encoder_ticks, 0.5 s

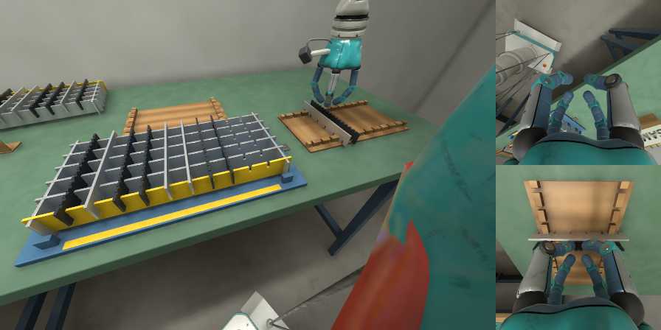R joints 33 100 -59 119 -96 63 -78, 302 -497 83, -3 -6 -100, 34 -94 5, 18, tips 0 -16 123, 16 0 123, 0 16 123, -16 0 123. L joints 106 84 -121 119 -80 60 119, 381 370 165, 0 0 -100, 30 95 0, 27, tips 0 21 123, 20 0 123, 0 -20 123, -20 0 123. Torso joints 531. Base. Head -44 44. Camera 135 -57 269, 52 -50 -69, -70 -72 0
2418,3191,1377,3405,960,2768,1162,18,0,-16,123,16,0,123,0,16,123,-16,0,123,3258,3005,672,3406,1134,2729,3401,27,0,21,123,20,0,123,0,-20,123,-20,0,123,531,0,0,2048,1546,2548

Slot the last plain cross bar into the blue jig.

2386,3134,1354,3365,899,2737,1176,19,0,-16,123,16,0,123,0,16,123,-16,0,123,3257,3005,672,3406,1134,2729,3401,27,0,21,123,20,0,123,0,-20,124,-20,0,123,531,0,0,2048,1547,2548
